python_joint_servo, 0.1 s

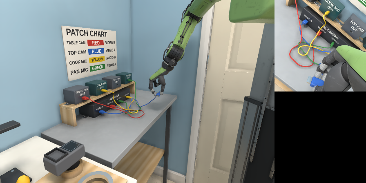R joints -61 73 126 -53 104, 223 -387 916, -12 8 -99, 81 -56 -15, 15, tips 15 32 124, 24 62 125, 6 63 124, -10 43 56. Torso joints 850. Base. Camera 489 397 1174, -18 -94 -29, -98 19 -1
arm.servo_j([-1.068, 1.279, 2.207, -0.927, 1.812])
arm.gripper.move(0.015)
arm.move_thumb(0.015, 0.032, 0.124)
arm.move_index(0.024, 0.062, 0.125)
arm.move_middle(0.006, 0.063, 0.124)
arm.move_ring(-0.010, 0.043, 0.056)
torso.move(0.850)
base.move(0.000, 0.000, 0.000)

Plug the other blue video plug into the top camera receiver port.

arm.servo_j([-0.986, 1.200, 2.196, -1.019, 1.806])
arm.gripper.move(0.000)
arm.move_thumb(0.017, 0.046, 0.120)
arm.move_index(0.022, 0.053, 0.122)
arm.move_middle(0.006, 0.058, 0.122)
arm.move_ring(-0.010, 0.043, 0.055)
